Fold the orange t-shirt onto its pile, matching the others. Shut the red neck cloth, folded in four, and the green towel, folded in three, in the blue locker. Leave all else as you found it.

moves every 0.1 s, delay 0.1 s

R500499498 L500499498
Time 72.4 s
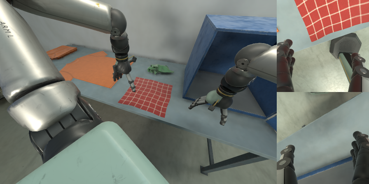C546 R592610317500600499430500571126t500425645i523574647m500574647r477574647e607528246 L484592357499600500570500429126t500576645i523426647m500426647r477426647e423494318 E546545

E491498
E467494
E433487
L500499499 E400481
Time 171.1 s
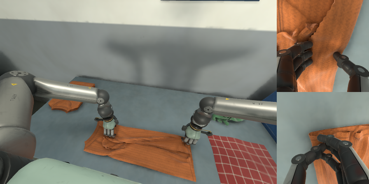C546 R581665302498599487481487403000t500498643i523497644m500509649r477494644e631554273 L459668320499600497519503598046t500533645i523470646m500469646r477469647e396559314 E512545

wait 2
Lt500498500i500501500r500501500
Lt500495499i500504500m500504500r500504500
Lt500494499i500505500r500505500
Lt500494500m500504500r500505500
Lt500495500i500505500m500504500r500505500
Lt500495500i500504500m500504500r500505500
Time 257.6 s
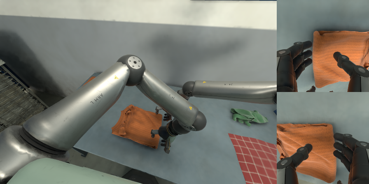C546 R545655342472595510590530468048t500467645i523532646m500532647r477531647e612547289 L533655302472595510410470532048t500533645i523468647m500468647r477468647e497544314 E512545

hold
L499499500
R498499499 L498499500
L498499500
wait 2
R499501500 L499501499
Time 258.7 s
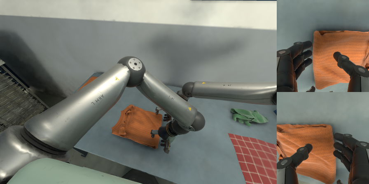C546 R546657342472596510590529468048t500467645i523532646m500532647r477531647e612548290 L533658302472596510410471532048t500533645i523468647m500468647r477468647e497546314 E512545

R499513499 L499514500
R500513499 L499515499
R500513499 L499514499
R499512499 L499512499
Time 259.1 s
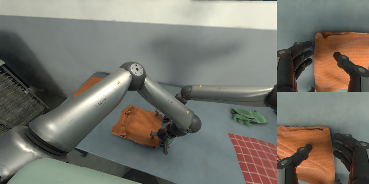C546 R546664342472596510590529468048t500467645i523532646m500532647r477531647e611552291 L533665302472596510410471532048t500533645i523468647m500468647r477468647e498551313 E512545

R499509499 L499509499
R499507499 L499506499
R499504499 L499504499e502500500
hold
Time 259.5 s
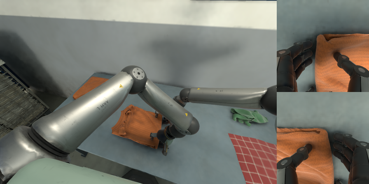C546 R546667342472596510590529468048t500467645i523532646m500532647r477531647e610554291 L533668302473596510410471532048t500533645i523468647m500468647r477468647e499552313 E512545

hold
hold
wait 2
R499500500 L499500500
hold
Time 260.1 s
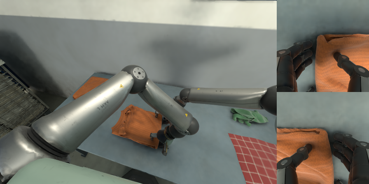C546 R546667342472596510590529468048t500467645i523532646m500532647r477531647e610555291 L533668303473596510410471532048t500533645i523468647m500468647r477468647e499552313 E512545

L498501499
L498501499
R498500499 L498501499
hold
hold
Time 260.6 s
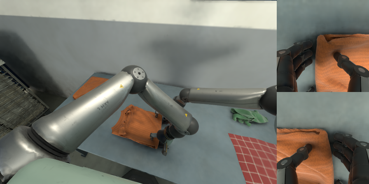C546 R546667342472596510590529468048t500467645i523532646m500532647r477531647e610555292 L533668303473596510410471532047t500533645i523468647m500468647r477468647e499552313 E512545

hold
R499500499 Lr500499500
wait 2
Rt500502500i500499500m500498500r500498500 Lt500499500i500502500m500502500r500502500
R498500500t500505500i500495500m500495500r500495500 L497501500t500496500i500505500m500505500r500505500
R497501500m500495500 L496501500
R496501501t500505500i500495500m500495500r500495500 L495501500t500496500i500505500m500505500r500505500
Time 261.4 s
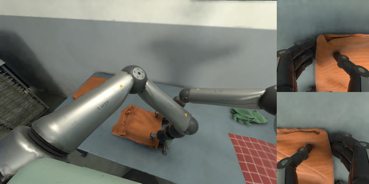C546 R545668342473596510590529468040t500470645i523529646m500528647r477528647e609555292 L533668303473596510410471532042t500531645i523472646m500472647r477472647e498552313 E512545

R495501501t500505500i500495500m500495500r500495500 L495502500t500496500i500505500m500505500r500505500
R494501501t500505500i500495500m500495500r500495500 L494502501t500496500i500505500m500505500r500505500
R494501500t500505500i500496500m500495500r500495500 L494502501t500496500i500505500m500505500r500505500
R495501500t500505500i500496500m500495500r500495500 L494502501t500496500i500504500m500504500r500504500
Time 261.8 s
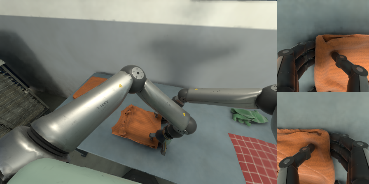C546 R544668343473596510590529468031t500474645i523524646m500523646r477523646e608556293 L531669303473596510410471532033t500527645i523477646m500477646r477477646e497553314 E512545

R496500501t500505500i500496500m500495500r500496500 L495501501t500496500i500504500m500504500r500504500
R497500500t500505500i500496500m500495500r500496500 L496501501t500496500i500504500m500504500r500504500
R497500500t500505500i500496500m500495500r500495500 L497500500t500496500i500504500m500504500r500504500
Rt500505500i500496500m500495500 Lt500496500i500504500m500504500r500504500
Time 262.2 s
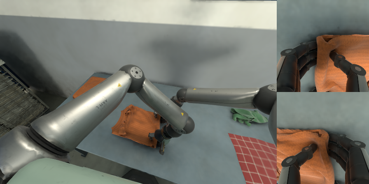C546 R542669343473596510590529468019t500480645i523519646m500517647r477518646e607556293 L530669304473596510410471532023t500523645i523482646m500482646r477482646e496553315 E512545

R499499499t500505500i500496500m500495500r500495500 Lt500496500i500504500m500504500r500504500
Rt500505500i500496500m500495500r500495500 Lt500496500i500504500m500504500r500504500
Rt500506500i500496500m500495500r500495500 Lt500495500i500504500m500504500r500504500
Rt500506500i500496501m500494500r500495500 Lt500495500i500504500m500505500r500504500
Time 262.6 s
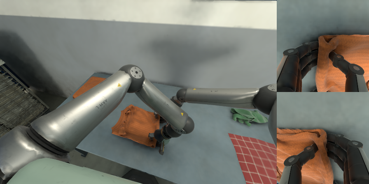C546 R542669343472596510590529468012t500483645i523515646m500513647r477514647e607556293 L530669304473596510410471532018t500521645i523485646m500485647r477486646e496553315 E512545

Rt500506499i500496500m500494499r500495499 Lt500495500i500505500m500505500r500505500
Rt500507499i500495500m500493499r500494500 Lt500499500i500505500m500506500r500505500
Rt500502499i500494500m500493499r500494500 Li500506500m500507500r500505500
Rt500502499i500494500m500495499 Lt500499499i500506499m500507499r500506499
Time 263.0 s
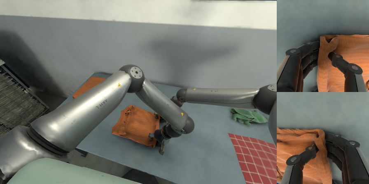C546 R543668343472596510590529468007t500486646i523511647m500511648r477509647e607556293 L530669304473596510410471532015t500521646i523488647m500488648r477489647e497553315 E512545

Ri500494500m500498499r500493500 Li500507499m500508499r500506499
Ri500493499r500493499 Li500507499m500509498r500506499
Ri500493499r500493499 Lr500506500
Rt500508497i500496498m500495498r500495498 Lt500497499i500507499m500508498r500506499
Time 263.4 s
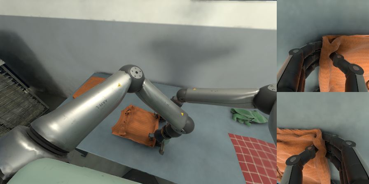C546 R543668343472596510590529468009t500484646i523506647m500510648r477505648e607556293 L530669304473596510410471532013t500523646i523493647m500493648r477493647e497553315 E512545

Rt500519491i500492495m500489495r500490495 Lt500495498i500503499m500504498r500502499
Rt500529485i500487493m500483493r500485492 Lt500483494i500508496m500510496r500507496
Rt500531482i500486492m500482492r500484491 Lt500472488i500513493m500515492r500512493
Ri500488494 Lt500468484i500515492m500518491r500515492
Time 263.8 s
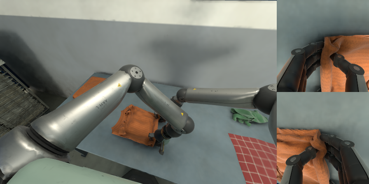C546 R542668343472596510590530468004t500487645i523499644m500508647r477501646e608556293 L530669304472596510410471532006t500519645i523497646m500496647r477498645e497553315 E512545

Lt500471485m500517491
Rr500487493
Ri500493496 Lt500472486
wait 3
R500499500 L499498500
R500496500500500498500 L498494500499500499500
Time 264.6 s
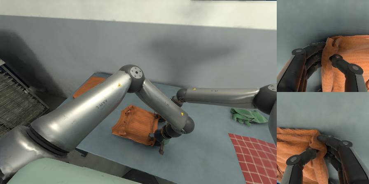C546 R542668343472596510590530468004t500487645i523497643m500508647r477500646e608556293 L530669304472596510410471532005t500519644i523498646m500496647r477499645e497552315 E512545

R499491500 L496490500499500498500
R497487500499501498500 L495486500
R496484500499501498500 L494483501500500498500
R495482501499500498500 L493481501499500498500
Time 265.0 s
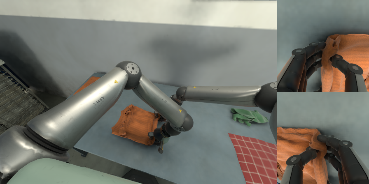C546 R542664343475596509591527468004t500488645i523497643m500509647r477500646e606552293 L529664304474596509409473532005t500518644i523498646m500495647r477500645e492548317 E512545

R495482501499500498500t500528484 L492480501499499498500
R494481502500500498500m500482492 L492481501
R493482501500500498500 L492481502500500499500
R492481502 L491482502e486484505
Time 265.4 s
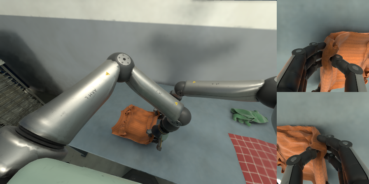C546 R540657344477597509591524467004t500488645i523496643m500509647r477500646e605547294 L526656305477597508408476532005t500518644i523498646m500495647r477499645e486542320 E512545

R491482502499500499500 L491482502499500499500e486484504
R490482502499500499500 L491482502499500498500
R490482503499500498500 L490483502
R489483503 L489484502500500499500e489482500
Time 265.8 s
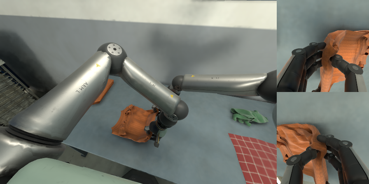C546 R536648345480598507592522467004t500488645i523496643m500509647r477500646e601543296 L522648306479598507408478532005t500518644i523498646m500495647r477499645e480536322 E512545

R490485502500500499500 L491486502e492480498
R492488501500500499500 L493488501e492484499
R494492501 L495492501e494492500
R496495501 L497495500499500500500e496495500
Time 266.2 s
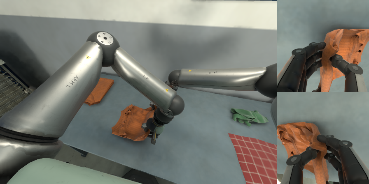C546 R533643346481598507592520467004t500488645i523496643m500509647r477500646e598540297 L519643308480598507408479532005t500518644i523498646m500495647r477499645e477529321 E512545

R498497500
L499499499
hold
hold
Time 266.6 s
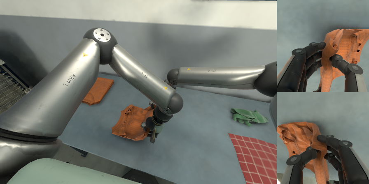C546 R532643346481598507592520467004t500488645i523496643m500509647r477500646e598540297 L519642308480598506408479533005t500518644i523498646m500495647r477499645e476528321 E512545

hold
L499499499501500499500
hold
L499499499500500500500
hold
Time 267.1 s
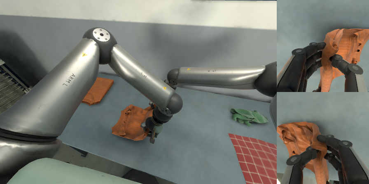C546 R532643346481598507592520467004t500488645i523496643m500509647r477500646e598540297 L519642308481598507408480533005t500518644i523498646m500495647r477499645e476528321 E512545

hold
hold
R497495500 L498496500
R495491501 L495491501500500499500
R492485502500500499500 L492485501
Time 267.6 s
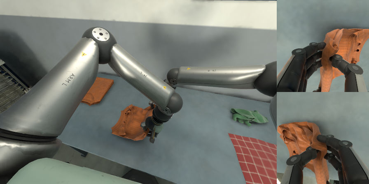C546 R532641347481598507592520467004t500488645i523496643m500509647r477500646e597539297 L518641308481598507408480533005t500518644i523498646m500495647r477499645e474527321 E512545

R489481502 L490481502500500499500
R487477503500500498500 L488477503500500499500
R487474503499500498500 L486475503499500498500
R486474503 L486474503
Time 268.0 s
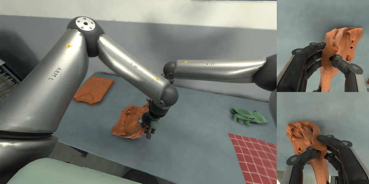C546 R526630349483598506593518467004t500488645i523496643m500509647r477500646e592533298 L512630310484599506407483533005t500518644i523498646m500495647r477499645e465521321 E512545

R486473504500500499500 L485474504500500499500
R486473503500500498500 L486474503500500499500e475482495
R486473504 L486474503e475482494
R486474504499500499500 L486474503500500499500e475484494
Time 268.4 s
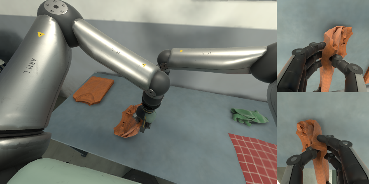C546 R520619351485599506593516467004t500488645i523496643m500509647r477500646e585527298 L506619312485599506407484533005t500518644i523498646m500495647r477499645e454513319 E512545

R486474504499500498500 L486474504499500499500e473485494
R486473504 L486474504499500499500e475482490
R486474503 L486474503500500499500e478476484
R486473503500501499500 L486473503500500499500e478478483
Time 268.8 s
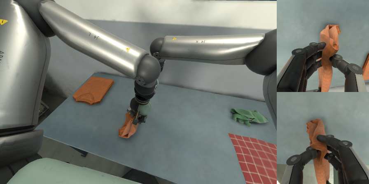C546 R514608353487599505593514467004t500488645i523496643m500509647r477500646e578521297 L500608314488599505406487533005t500518644i523498646m500495647r477499645e444504314 E512545

R486474503 L487475503500501500500e479485487
R485474505 L487475504500501500500e479489489
R485475505500500499500 L487474504e479490489
R486475504500501499500 L487474504500500500500e480491489
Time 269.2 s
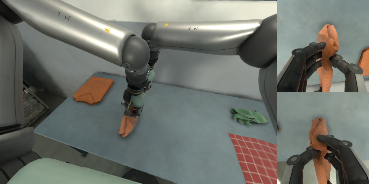C546 R508598355488599504593512466004t500488645i523496643m500509647r477500646e568516296 L495598316489599505407488534005t500518644i523498646m500495647r477499645e434498308 E512545

R486474504 L487475503500501499500e482486483
R486474503e470486492 L486475503e483481479
R488474502500501499500e470484490 L485475503500501500500e483486480
R493476501500503499500e475489492 L485477503499502500500e483492485
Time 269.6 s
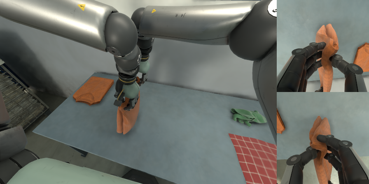C546 R502587357490599504593511465004t500488645i523496643m500509647r477500646e557509293 L489587318490599505407489535005t500518644i523498646m500495647r477499645e426492300 E512545

R496480500500505499500e483493494 L486480503499505500500
R500485497500508500500e492493495 L487484502500508500500
R503488494500510500500e500491494 L489487500501510500500
R505489490500511501500e505491496 L490489497501511501500
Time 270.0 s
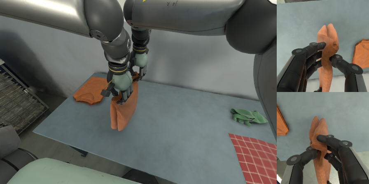C546 R502580356491599505588510453004t500488645i523496643m500509647r477500646e554505290 L482580319492600505412490547005t500518644i523498646m500495647r477499645e419490294 E512545

R505489488500512501500 L490490496500511501500
R505490486500512500500 L489491496500511500500
R504492486500511500500e508490493 L489492496500512500500
R503494485500511500500 L490494495500511501500
